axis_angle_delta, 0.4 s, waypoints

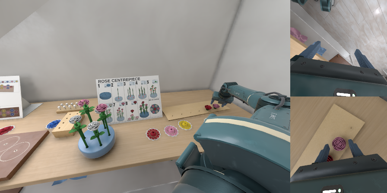R 173 -890 57, 15 -47 -87, -95 -30 -1, 61. L 338 331 189, 0 0 -100, 0 100 0, 110. Base. Head -43 30. Camera 96 -61 477, 64 -59 -50, -68 -73 0

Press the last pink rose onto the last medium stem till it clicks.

right position: 0.0 -0.1 -2.7
left position: 0.0 0.0 -0.1; rotation: 0.56 0.81 0.19 0.1
base: 0.0 0.0 0.0
head: 0.1 0.0
